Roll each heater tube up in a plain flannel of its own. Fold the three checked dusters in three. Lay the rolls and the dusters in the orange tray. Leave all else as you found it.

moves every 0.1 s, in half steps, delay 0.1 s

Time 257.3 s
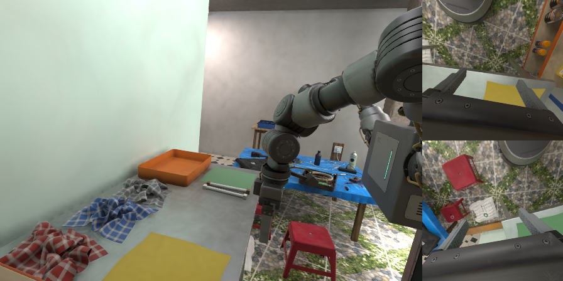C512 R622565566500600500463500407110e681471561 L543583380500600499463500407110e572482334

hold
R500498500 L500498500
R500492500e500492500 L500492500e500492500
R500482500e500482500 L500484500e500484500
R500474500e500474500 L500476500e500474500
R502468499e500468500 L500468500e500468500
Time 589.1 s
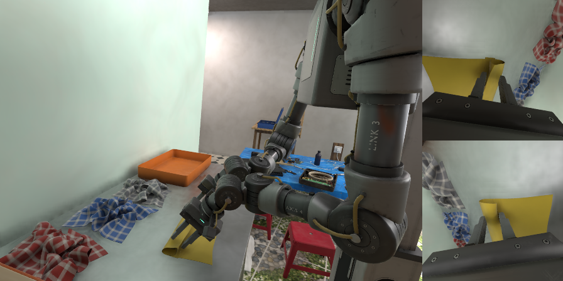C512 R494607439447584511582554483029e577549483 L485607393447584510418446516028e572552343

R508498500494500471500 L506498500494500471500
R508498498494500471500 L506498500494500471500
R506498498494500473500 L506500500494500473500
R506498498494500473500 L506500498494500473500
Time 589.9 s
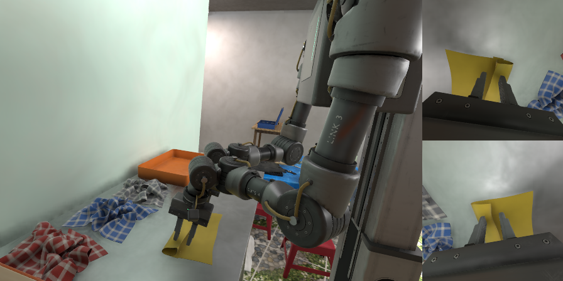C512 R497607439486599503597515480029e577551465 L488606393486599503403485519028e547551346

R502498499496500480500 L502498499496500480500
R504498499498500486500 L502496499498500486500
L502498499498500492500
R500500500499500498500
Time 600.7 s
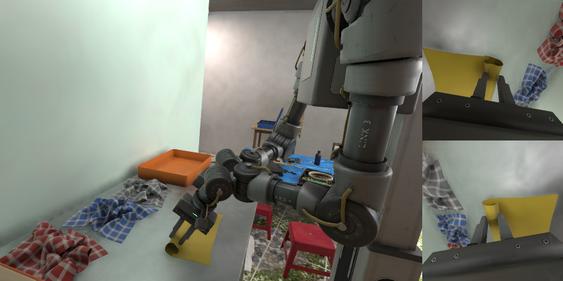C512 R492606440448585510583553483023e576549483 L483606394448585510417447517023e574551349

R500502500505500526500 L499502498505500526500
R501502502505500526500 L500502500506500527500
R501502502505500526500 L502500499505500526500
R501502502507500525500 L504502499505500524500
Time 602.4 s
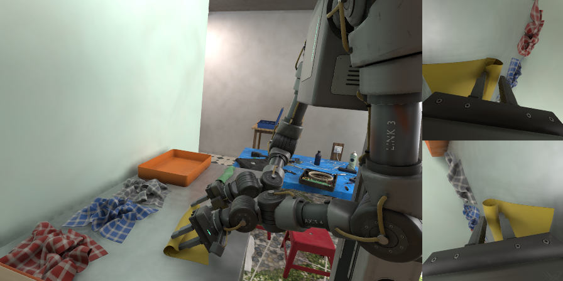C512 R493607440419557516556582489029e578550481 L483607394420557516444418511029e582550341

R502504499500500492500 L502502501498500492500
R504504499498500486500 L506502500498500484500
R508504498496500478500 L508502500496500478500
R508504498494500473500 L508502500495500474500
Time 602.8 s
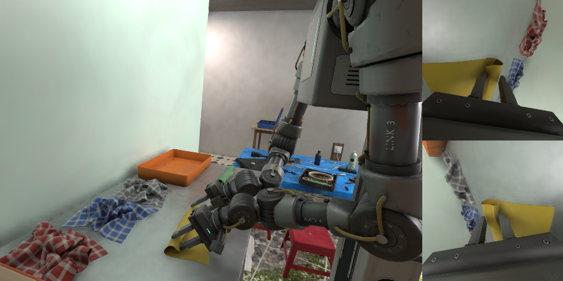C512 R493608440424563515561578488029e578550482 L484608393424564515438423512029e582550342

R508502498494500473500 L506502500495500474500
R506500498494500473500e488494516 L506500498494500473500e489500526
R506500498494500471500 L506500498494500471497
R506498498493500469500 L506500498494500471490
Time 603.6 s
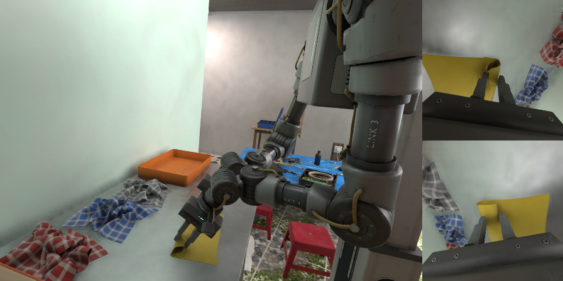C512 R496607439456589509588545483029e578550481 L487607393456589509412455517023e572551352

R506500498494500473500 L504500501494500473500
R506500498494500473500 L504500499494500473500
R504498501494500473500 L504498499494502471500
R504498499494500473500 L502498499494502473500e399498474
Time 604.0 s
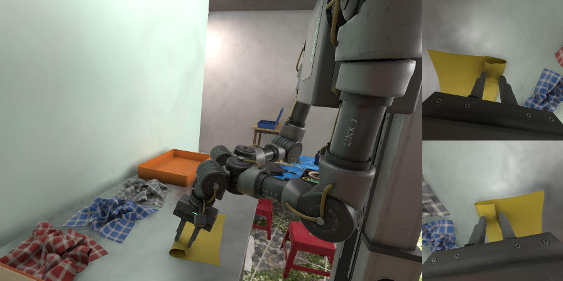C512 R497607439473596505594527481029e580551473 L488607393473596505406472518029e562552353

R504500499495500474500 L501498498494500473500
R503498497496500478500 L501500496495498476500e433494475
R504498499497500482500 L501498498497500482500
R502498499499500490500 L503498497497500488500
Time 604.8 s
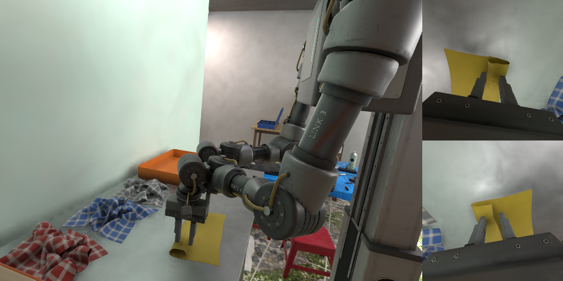C512 R498607438496600500598504481029e574550461 L489607392497600500402497519029e540550347

hold
R498496501500500500506 L500496500500500500506
R498490501 L498490501e499498488
R496488501500500500513 L496488501500500500513e495498489
R492492502501500498500 L494492502
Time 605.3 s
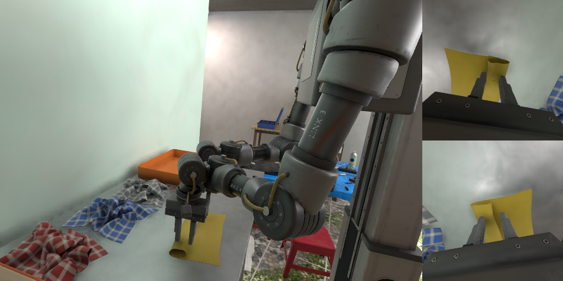C512 R498606439496600500598504481041e574550461 L489605393497600500402497519036e539550345

R488496503501500496506 L488496503501500498506
R484498502499500496500 L487498504499500496500
R486498502499500496506 L487498504499500496506
R490498503 L488498501499500496500
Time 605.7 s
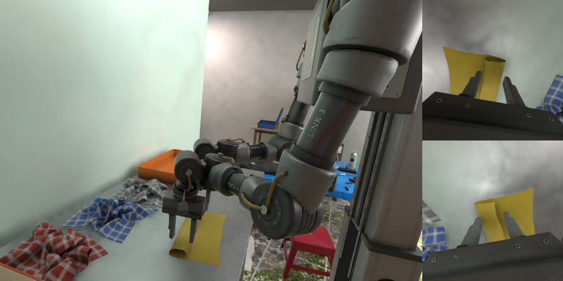C512 R495605439499600500598501481054e570549460 L486605393499600500402499519054e537550347

R494500502499500498500 L494502500
R496506501 L498506501
R498512501 L501512502
R500514500 L500514500
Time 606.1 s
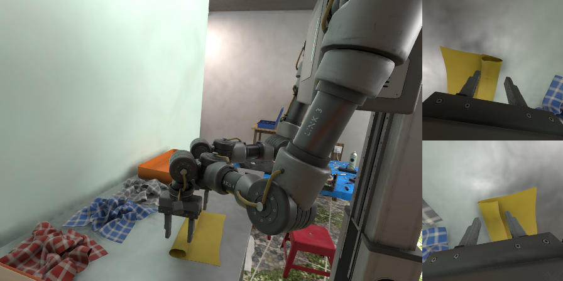C512 R494606439500600500598500481054e569549459 L485605393500600500402500519054e538549350

R500514500 L500516500
R500514500 L500514500
R502508499 L502508499
R502504499
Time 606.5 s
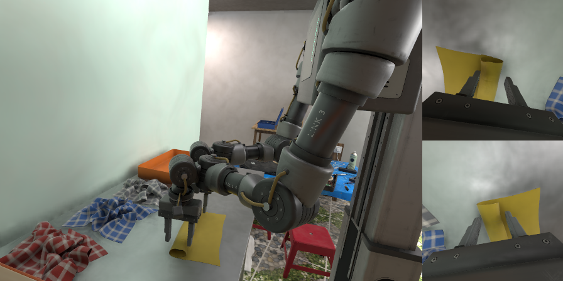C512 R494608439500600500598500481054e569549459 L485608394500600500402500519054e540550353

hold
L500500500
hold
R500500500500500500497 L500500500500500500497
hold
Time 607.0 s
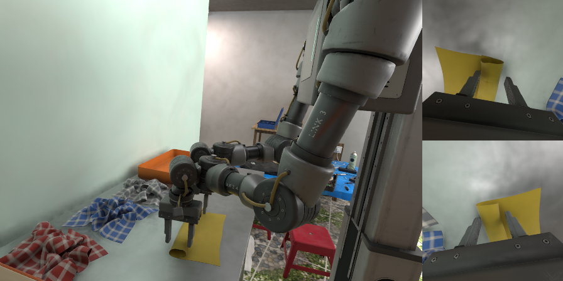C512 R494609439500600500598500481054e569549459 L485609393500600500402500519054e541550353

R500500500500500500497
L500500500500500500497
R500498500500500500497
L500500500500500500497
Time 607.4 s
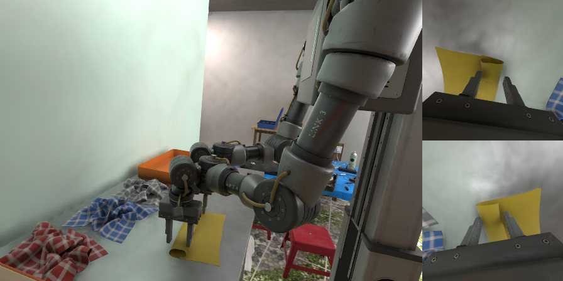C512 R494609439500600500598500481046e569549459 L485609393500600500402500519048e541550353

R500500500500500500497
L500500500500500500497
R500500500500500500497
L500500500500500500497
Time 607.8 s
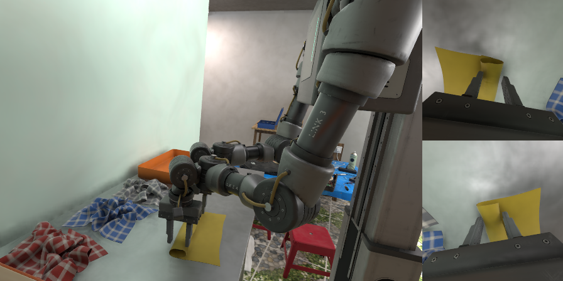C512 R494609439500600500598500481043e569549459 L485609393500600500402500519042e541550353

R500500500500500500497
L501500502500500500497
R500500500500500500497
L500500500500500500497
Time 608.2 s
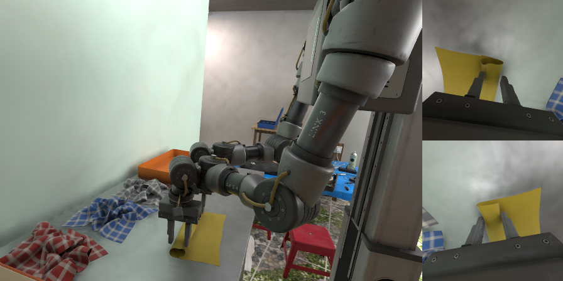C512 R494609439500600500598500481034e569549459 L485609393500600500402500519036e541550353

R500500500500500500497
L500500500500500500497
R500500500500500500497
L500498500500500500497
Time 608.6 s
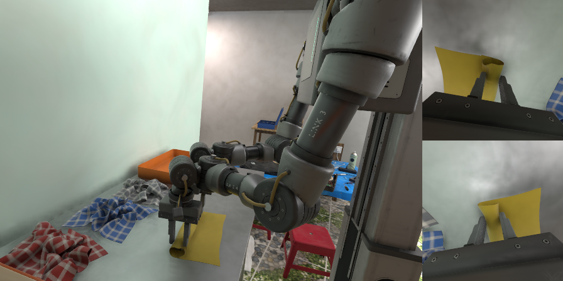C512 R494609439500600500598500481028e569549459 L485609393500600500402500519030e541550353

R500500500500500500497
L500500500500500500497
R500498500500500500497
L502500499500500500497
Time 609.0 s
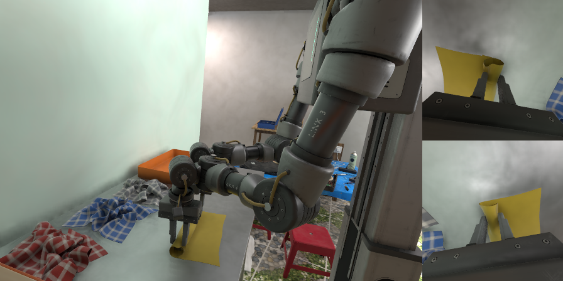C512 R494609439500600500598500481025e569549459 L485609393500600500402500519024e540550353

R500500500500500500497
L500500500
hold
hold
R501498502502500506500 L500498500501500504500
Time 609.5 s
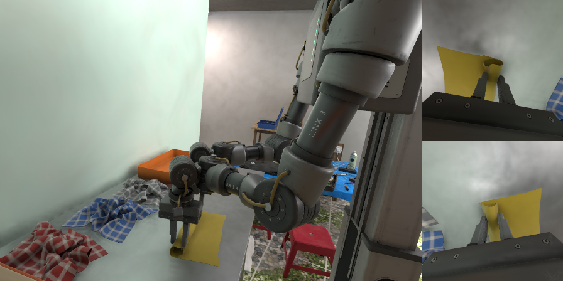C512 R494609439500600500598500481023e569549459 L485609393500600500402500519023e541550353

R501496502503500512500 L500496500503500510500
R500496500503500518500 L500496500503500518500
R500496500504500522500 L498494501505500524500
R500494500505500526500 L500494500505500526500
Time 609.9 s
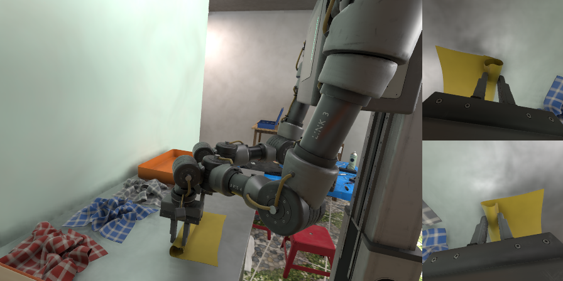C512 R494608439493600502598508481023e572550461 L485608393493600501402493519023e544550352

R498494501505500526500 L498494501506500527500
R498496501505500526500 L498496501505500526500
R498498501505500526500 L498498499505500526500e572500513
R498498501505500526500 L498498499503500526500
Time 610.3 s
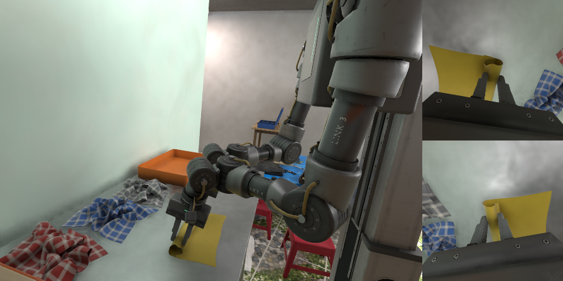C512 R494607439472596506594529481023e577551474 L485607393473596506406472519023e561552353

R498498501503500526500e501494548 L499498498504500528500
R499498502505500526500 L498498501506500527500
R500498500505500526500 L498500499505500526500
R498500501505500526500 L498500499505500526500
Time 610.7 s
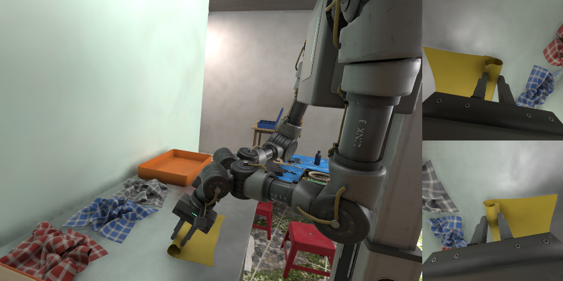C512 R493607439456590509588545482023e576549482 L484607394457590509412456518023e571551352

R498502501505500526500 L498500499506498527500
R498502501505500526500e491498507 L498500501506498527500
R501502502505500526500 L500502500505500526500
R500500500505500526500 L500502500505502526500
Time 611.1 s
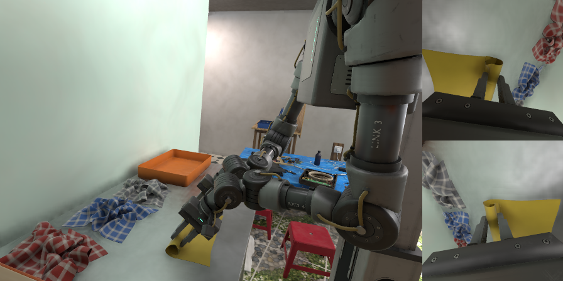C512 R493607440438578512576563484023e574548486 L484607394438578512424437515023e580550346

R498502501507500525500 L498500501505500526500
R496504501507500523500 L498502499505500524500
R498502501505500524500 L498504501505500524500
R500504500504500520500 L498504499504500520500
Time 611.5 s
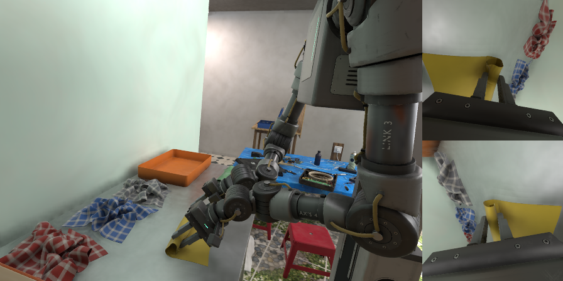C512 R492607440425565515563576487023e575549483 L483607394426565515436424513023e582550343

R500504500504500515500 L499504498504500515500
hold
L499502498501498502500
R501502502
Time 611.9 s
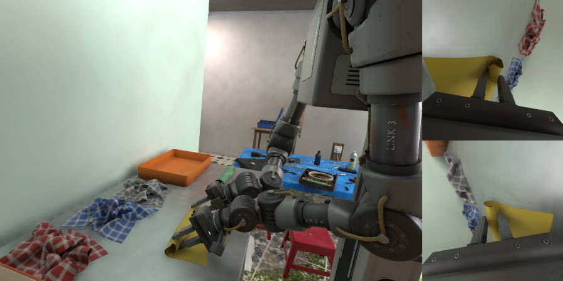C512 R492608439420557516556582489023e576549481 L483608394420557517444418511023e583550342

hold
L499500498500500500506
hold
L499500498
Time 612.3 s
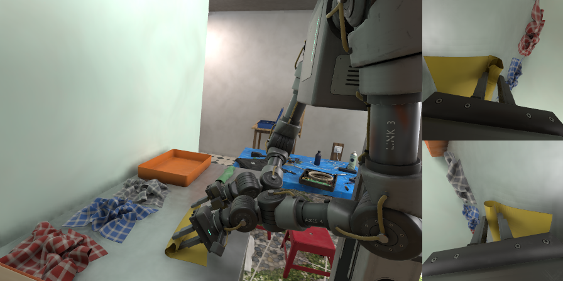C512 R493608440420557516556582489023e576549481 L483607394419557516444418511029e583550341

L500498500
L500496500499500498505
L502494501
L506494498
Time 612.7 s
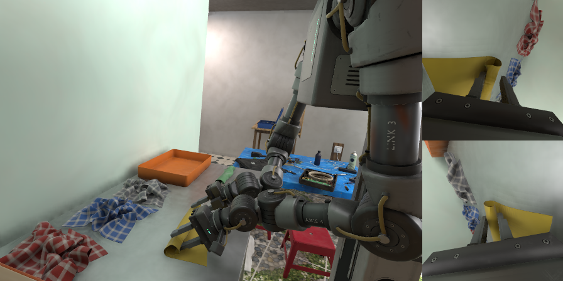C512 R493608440420557516556582489023e576549481 L483607394420558516444418511034e583550341

L506490500499500496500
L506488498497500490506
L506488500496500485500
L506488498496500480504
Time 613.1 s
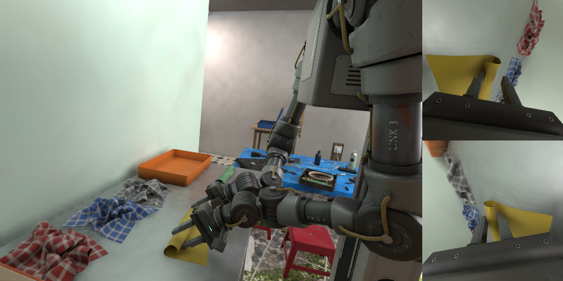C512 R493608440420557516556582489023e576549481 L484605393422560516441420512040e584549341

L506490500495500476500
L504492499495500474504
L502494499495500474500
L501496498494500473504e481502536
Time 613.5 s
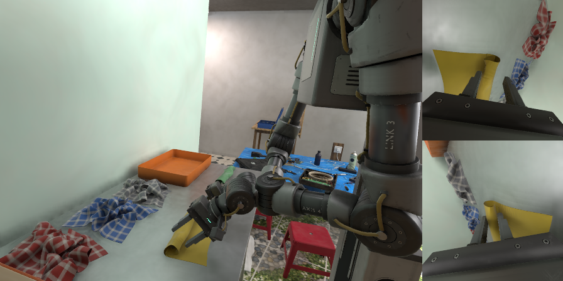C512 R493608440420557516556582489023e576549481 L486603393434574513427433515048e582550346

L502496499494500471500
L502496501493500469507
L502496499493500469500e437508526
L502498501493500469500e415510509
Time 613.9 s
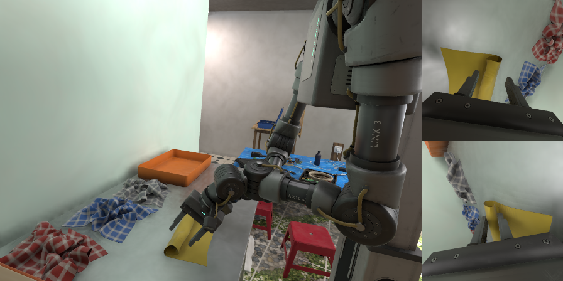C512 R493608440420557516556582489023e576549481 L486602393452587510415451517059e574551353

L500500500494500471500
L497498505496500470500e387502499
L496498507496500470500e349498443
L496504499493500469500e351490428
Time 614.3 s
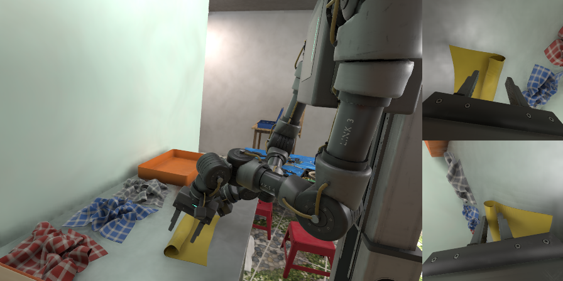C512 R493608440420557516556582489023e576549481 L486601394472596507406471519059e550552350

L494512485490498465500e395486461
L492508492493500467500e442486502
L496506499493500475500e473492516
R501500502 L497508503495500483500
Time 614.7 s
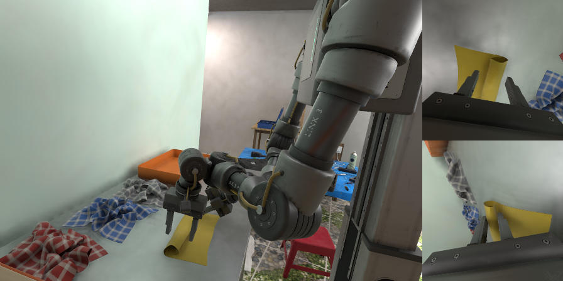C512 R492608440420557516556582489023e576549481 L485603393494600501402494520059e535549346

L498512501
L498516499
L499518498500500500500
L502518499
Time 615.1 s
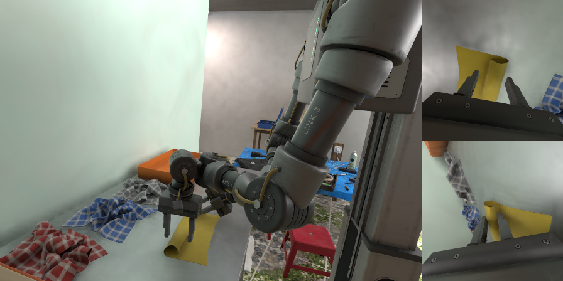C512 R492608440420557516556582489023e576549481 L485605393500600500402500520059e536549350

L502516499
L500514500
hold
L500502500
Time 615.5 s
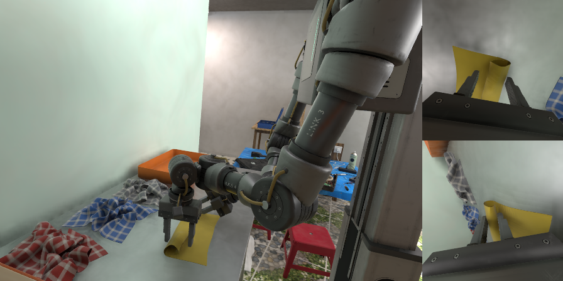C512 R492608440420557516556582489023e576549481 L485609393500600500402500520059e540549354

L502500499500500500497
hold
L500500500
hold
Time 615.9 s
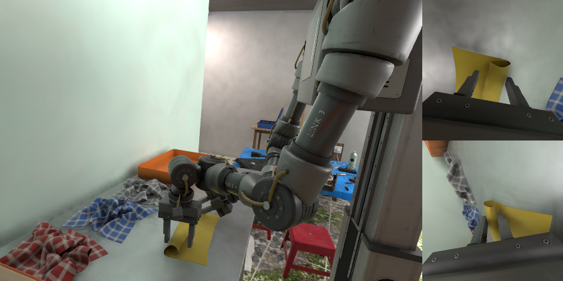C512 R492608440420557516556582489023e576549481 L485609393500600500402500520056e540549354

L500500500500500500497
hold
hold
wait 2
R498500501500500500506
